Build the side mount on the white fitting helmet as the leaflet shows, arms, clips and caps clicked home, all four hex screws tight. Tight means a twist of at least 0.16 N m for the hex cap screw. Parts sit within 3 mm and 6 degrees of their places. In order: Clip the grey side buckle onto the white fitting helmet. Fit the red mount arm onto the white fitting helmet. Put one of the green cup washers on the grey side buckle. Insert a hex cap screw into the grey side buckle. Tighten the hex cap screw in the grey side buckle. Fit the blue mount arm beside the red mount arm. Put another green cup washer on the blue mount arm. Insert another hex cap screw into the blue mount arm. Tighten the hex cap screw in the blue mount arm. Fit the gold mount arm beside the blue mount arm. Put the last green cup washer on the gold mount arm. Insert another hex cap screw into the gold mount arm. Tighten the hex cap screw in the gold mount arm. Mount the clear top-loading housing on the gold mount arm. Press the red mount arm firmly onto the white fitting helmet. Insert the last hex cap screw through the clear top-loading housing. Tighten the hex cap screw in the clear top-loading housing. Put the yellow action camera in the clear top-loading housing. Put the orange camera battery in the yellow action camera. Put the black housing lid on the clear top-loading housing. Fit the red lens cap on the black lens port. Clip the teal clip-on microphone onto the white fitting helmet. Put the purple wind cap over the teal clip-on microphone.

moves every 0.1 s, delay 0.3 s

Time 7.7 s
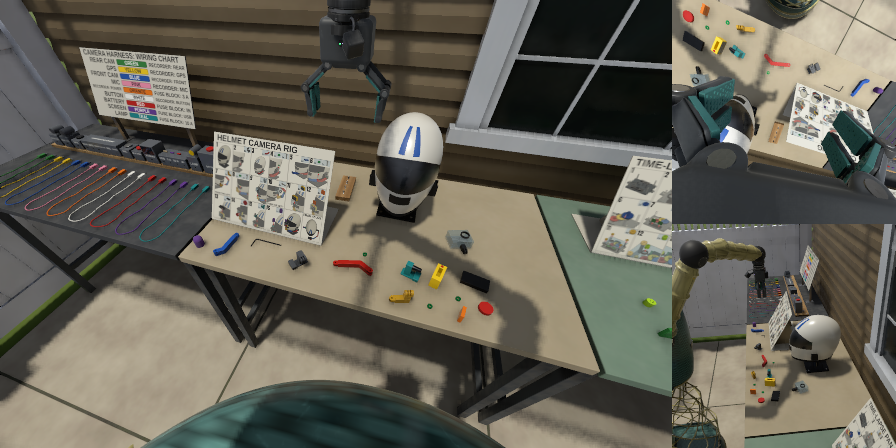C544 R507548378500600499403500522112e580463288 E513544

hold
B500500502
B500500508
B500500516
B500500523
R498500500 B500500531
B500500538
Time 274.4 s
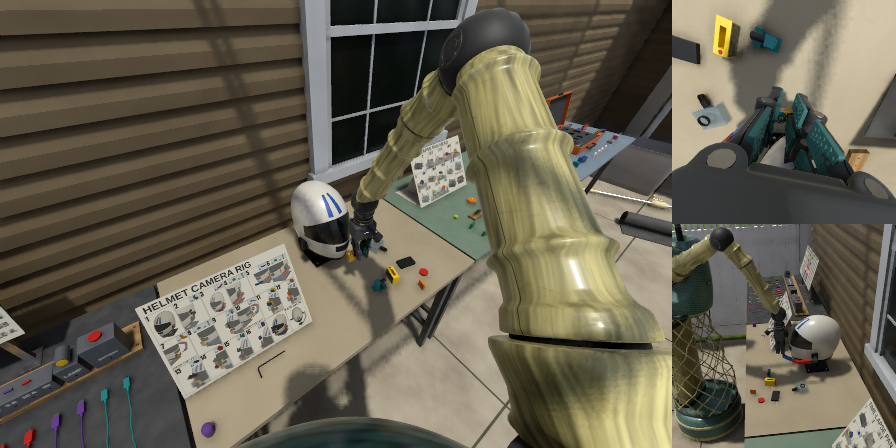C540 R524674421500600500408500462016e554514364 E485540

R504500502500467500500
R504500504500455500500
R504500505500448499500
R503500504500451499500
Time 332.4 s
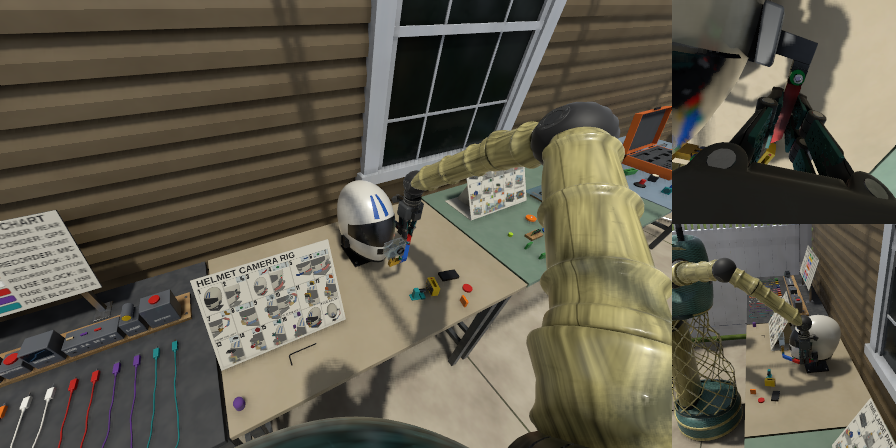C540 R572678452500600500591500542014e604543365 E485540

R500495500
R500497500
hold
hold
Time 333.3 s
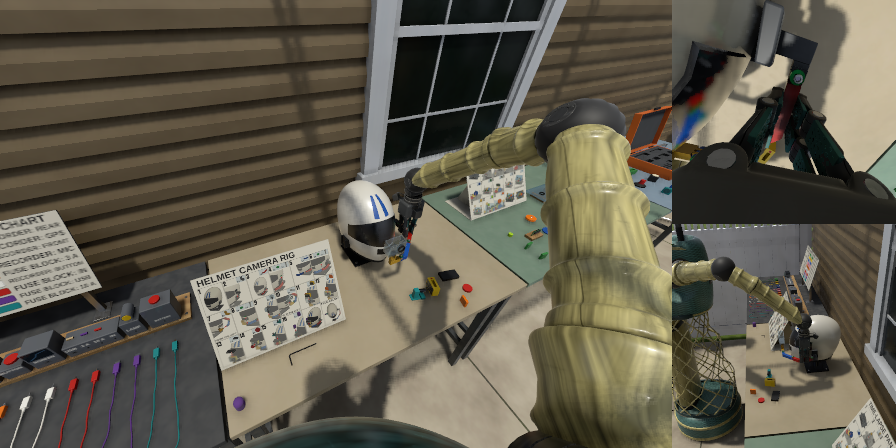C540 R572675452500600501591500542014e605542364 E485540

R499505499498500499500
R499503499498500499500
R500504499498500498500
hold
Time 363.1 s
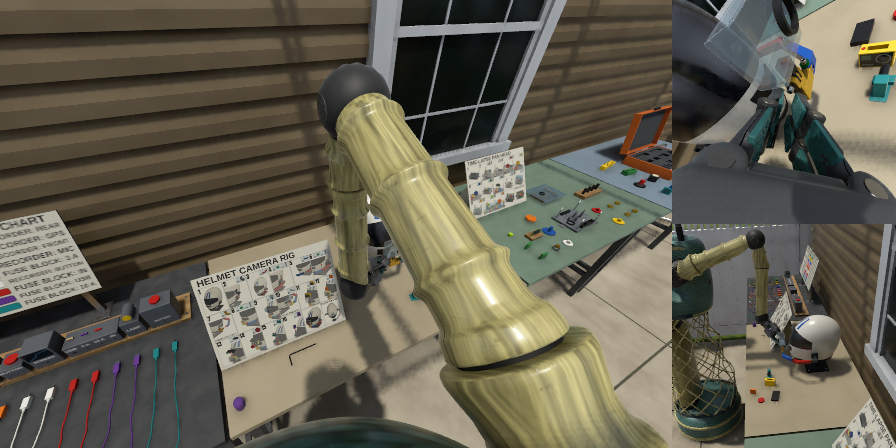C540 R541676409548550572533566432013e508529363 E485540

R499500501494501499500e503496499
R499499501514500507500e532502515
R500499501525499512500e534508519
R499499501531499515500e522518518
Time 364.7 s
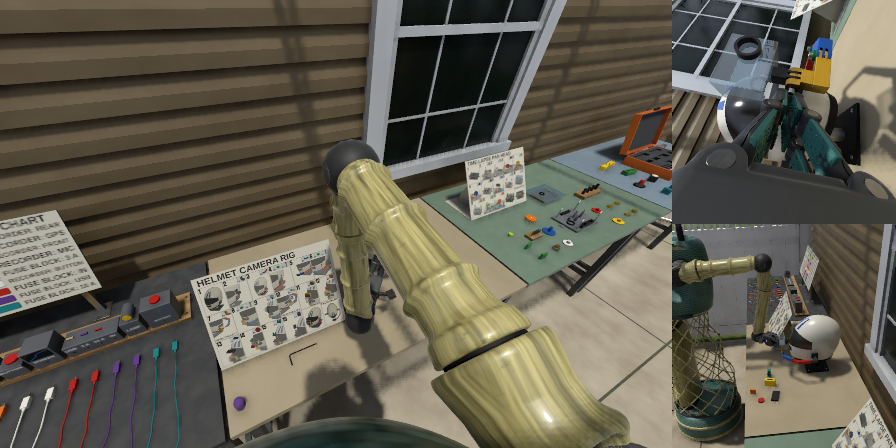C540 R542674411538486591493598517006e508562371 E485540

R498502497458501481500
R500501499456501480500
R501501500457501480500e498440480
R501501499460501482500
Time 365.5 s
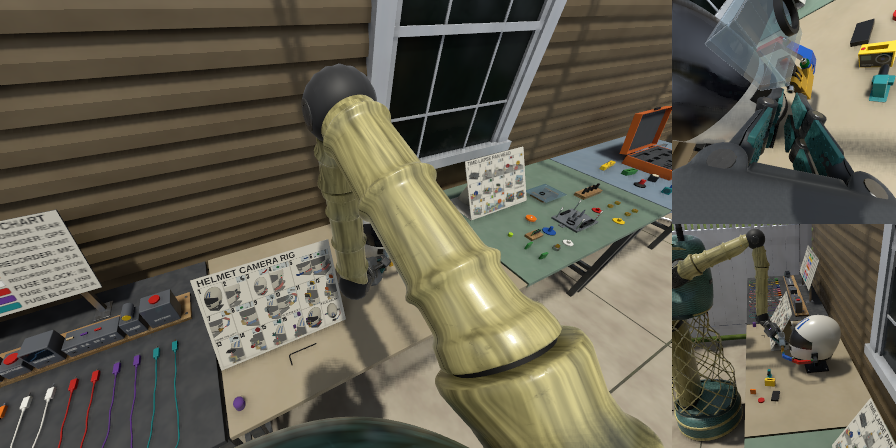C540 R541676409548550572533566432014e502529360 E485540

R500499501497501499500e501497499
R500499501515501507500e534500518
R500499501523500511500e544504524
R499499501529500514500e532516522
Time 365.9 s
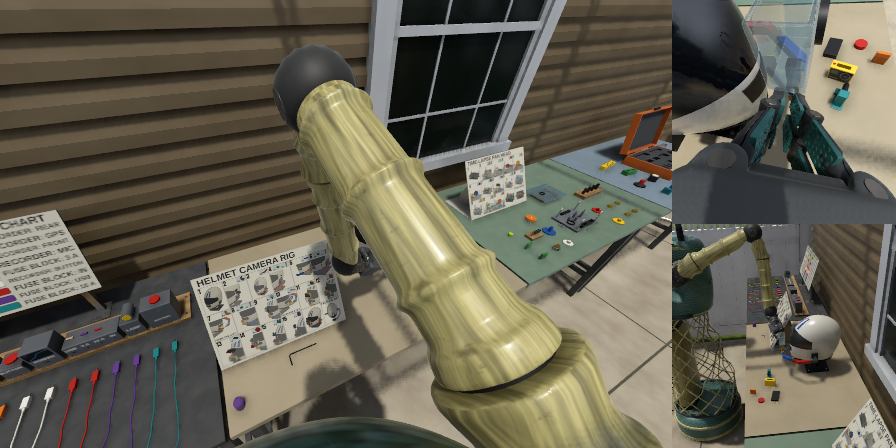C540 R542676409557564552540533415009e494523353 E485540

R497498501535499516500
R497498501538499518500e510541520
R497497500542500520500
R498497498545500521500
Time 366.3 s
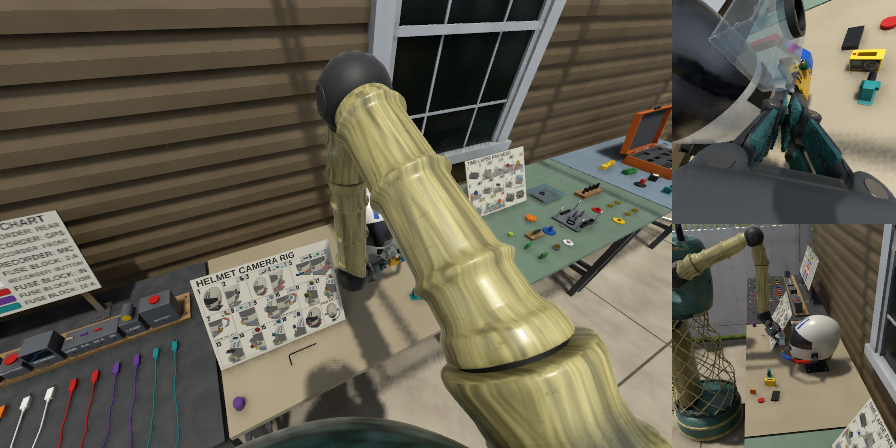C540 R542676410547550573531568433005e507525361 E485540

R498498497545499521500e496567515
R497499496538499518510e489559507
R497501496508500504508e485515497
R497503497477500490500
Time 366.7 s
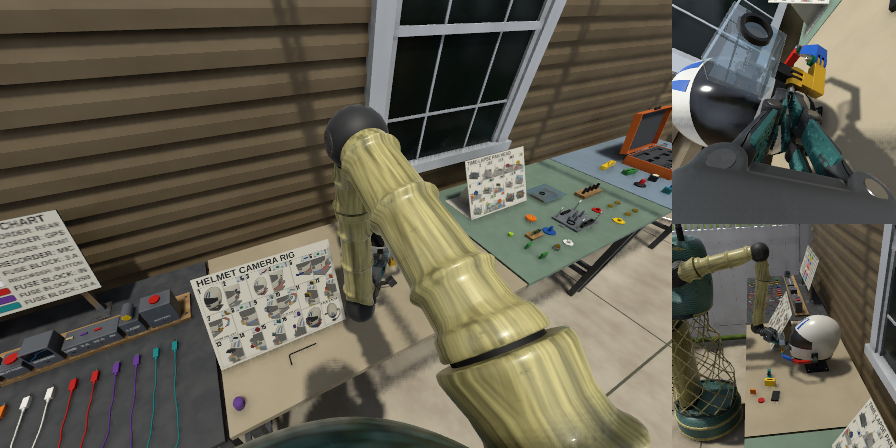C540 R542674411539510592506599487005e510546369 E485540

R499500498461501482500
R500502498456501480500
R501502499458501481500e500442481
R501501500461501482500
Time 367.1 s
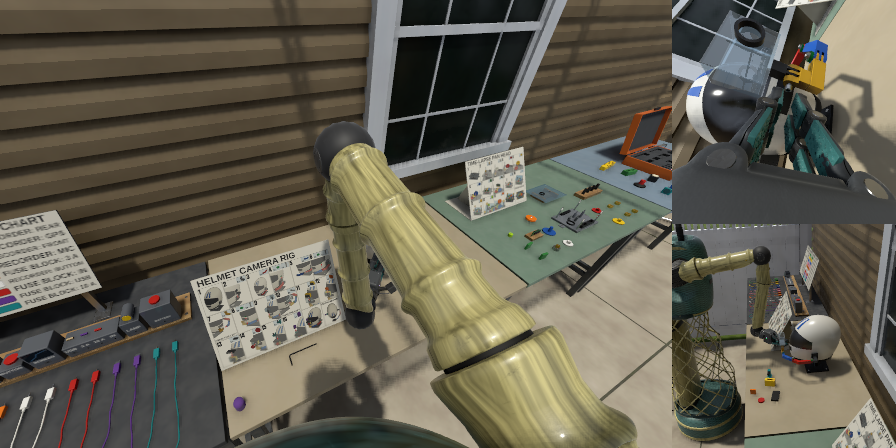C540 R541676410539512592508598484014e505553368 E485540

R501500499464501484500
R501499499468501486500
R500499499472501488500
R501500500479501491486e479494486
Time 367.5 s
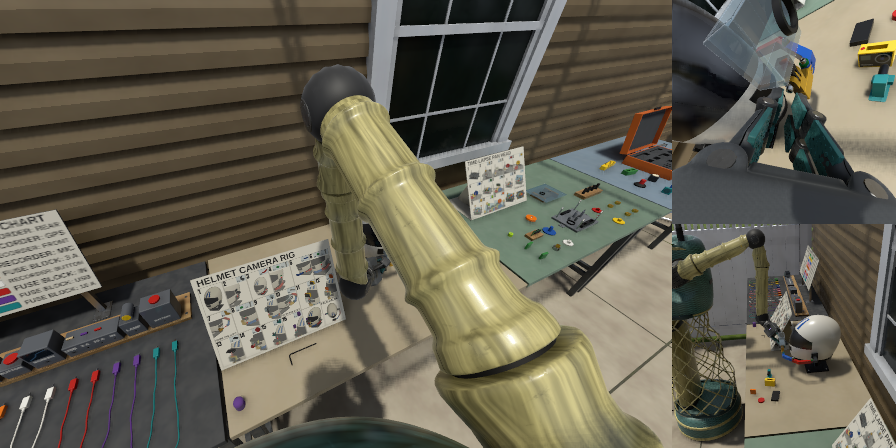C540 R542676409548550572533566432014e501529360 E485540

R500500502498501500500e503497501
R500499502515500507500e535499518
R500499502523500511500e545504524
R500499502528500514500e533515522
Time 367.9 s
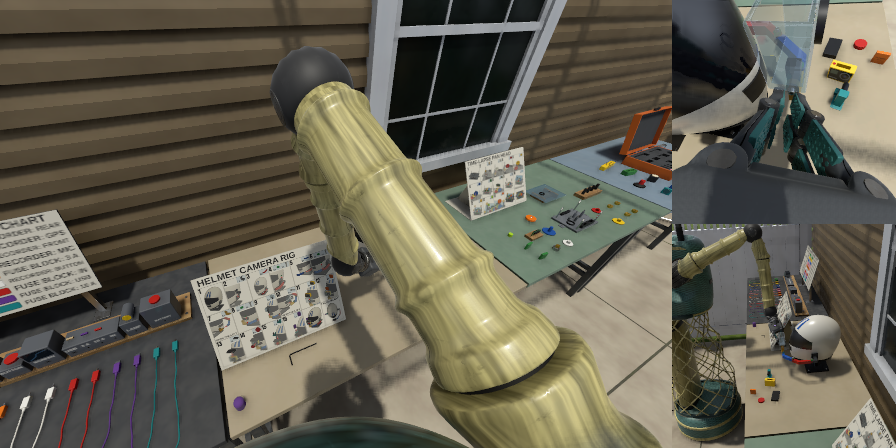C540 R542676409557564552540533415011e493523352 E485540

R498498502534499516500
R498498501538499518500e511541521
R498498500542500520500
R499498499545500521500
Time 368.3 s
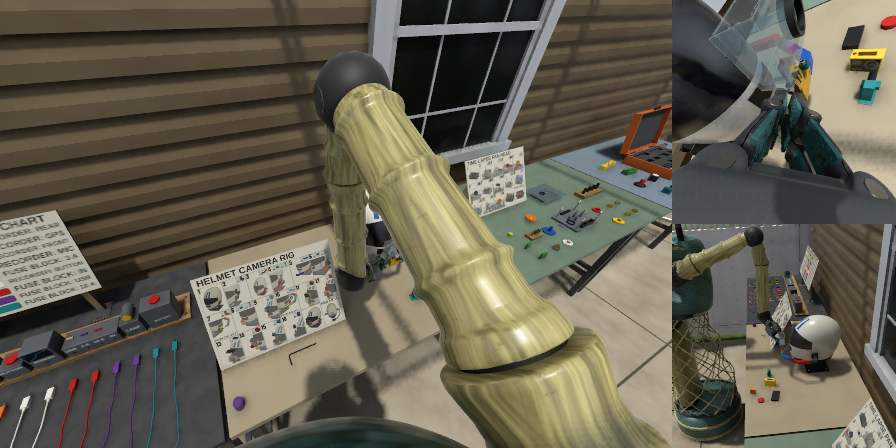C540 R542676410547550572531567433006e506525361 E485540

R498498498546499521500e494569514
R498499497541499519500e491563508
R498500497525499512500
Re495515500
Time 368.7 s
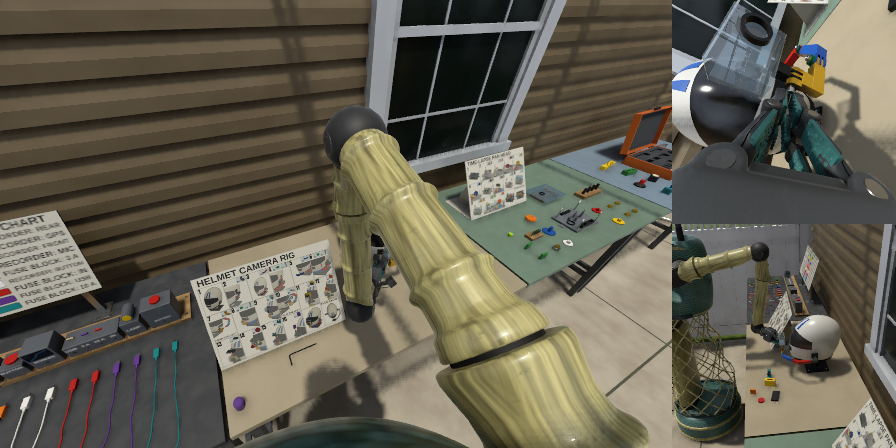C540 R541675411539516591510597479005e509546369 E485540

R499501497502500502500
hold
R499502497499500501510
R498503497488500495508
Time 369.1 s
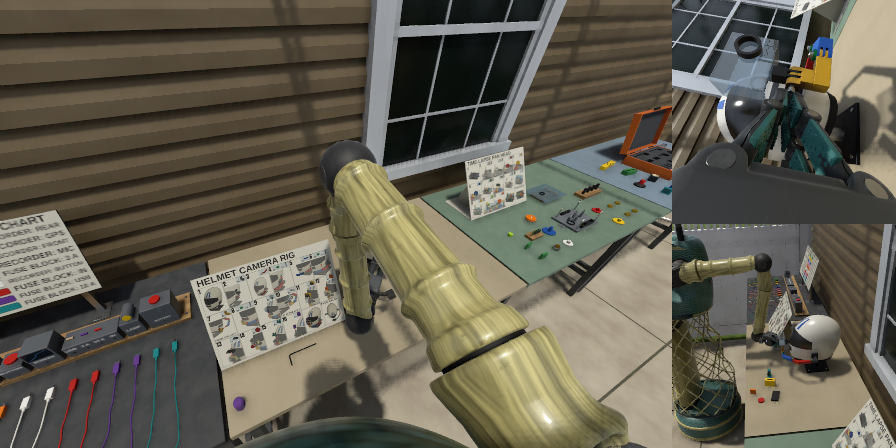C540 R542674411538486591493598517005e507563371 E485540

R498503498472501487500
R498501500461501482500e493441486
R499502499456501480500
R501501499456501481500
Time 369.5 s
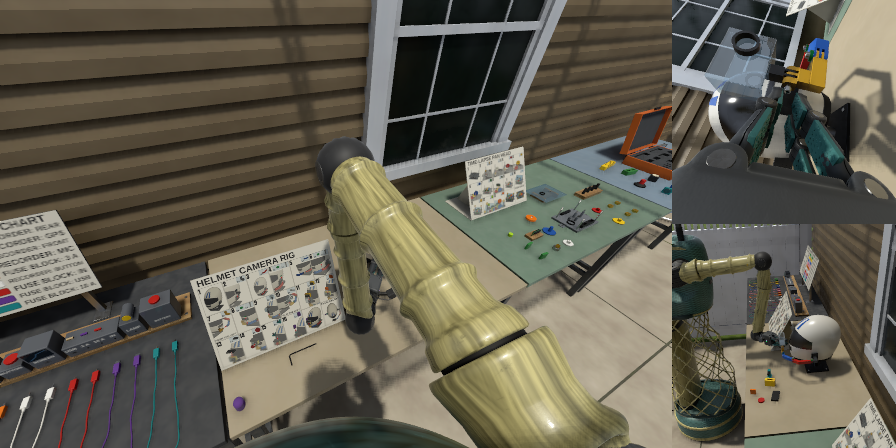C540 R541675410538496593499600504014e505560370 E485540

R501501499459501482500e496447479
R501501498463501483500
R501500499467501485500
R501499500472501487500e483483483
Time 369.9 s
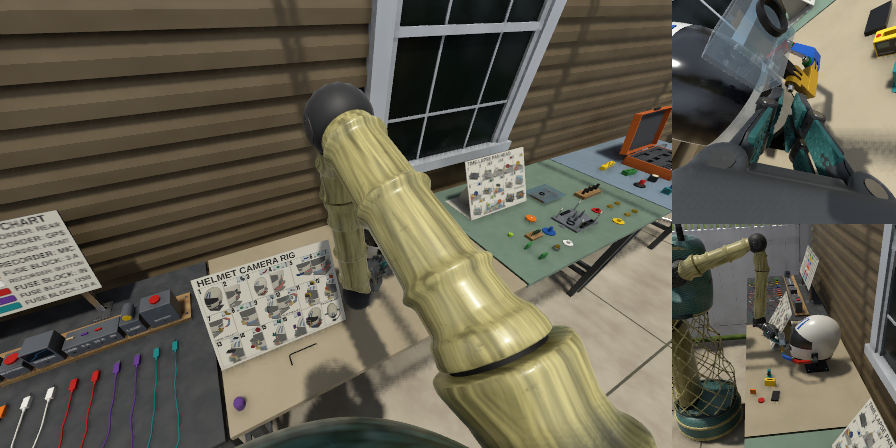C540 R541676410543536583524584451014e502536363 E485540

R501500500475501489486e478493484
R501500501490501496500e490497493
R499499501510501505500e521498511
R500499502521500510500e544501524
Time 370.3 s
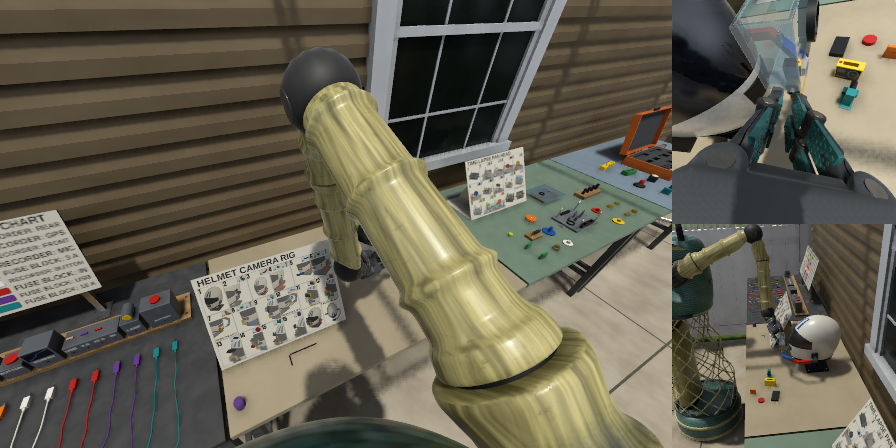C540 R542676409555562556540539417014e496524354 E485540

R500499501526500513500e539510523
R498498501532500515500
R497498501536500517500e513536520
R497498501541500519500
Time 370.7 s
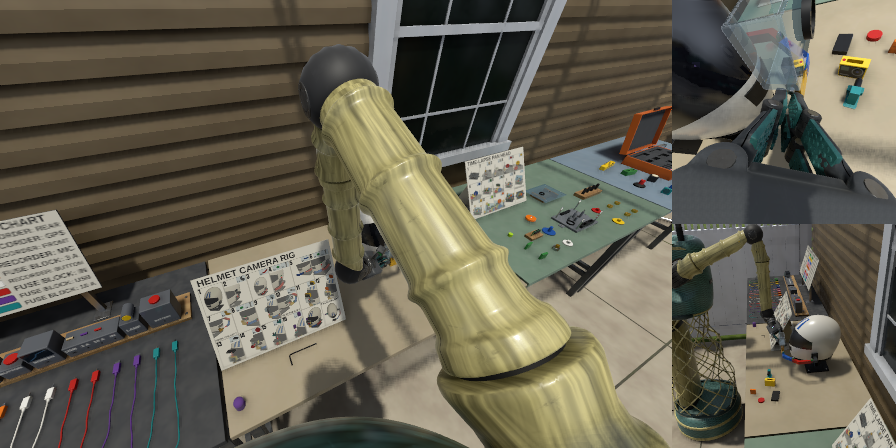C540 R542676409551558564536553423005e502523357 E485540

R499498499545499521500e505561522
R499498498546499522500e495567516
R498498498543499521510e492566510
R497500497521499509508e487534501
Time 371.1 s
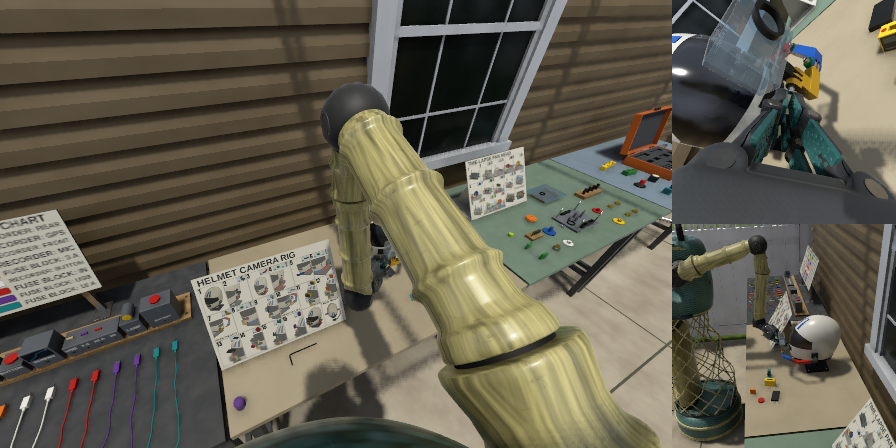C540 R542675410542532585520588456005e509536366 E485540

R498503497488500494500
R499502498466501484500
R499501498457501480500
R500501499457501480500e497438480
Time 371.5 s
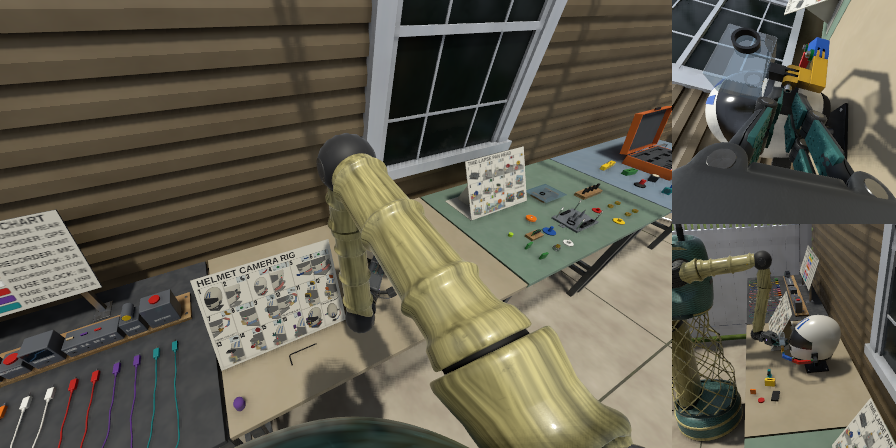C540 R542675410538497593499600504014e506559369 E485540

R501501499460501482500
R502502499462501483500
R501500499468501486500e486472481
R499499499473501489500
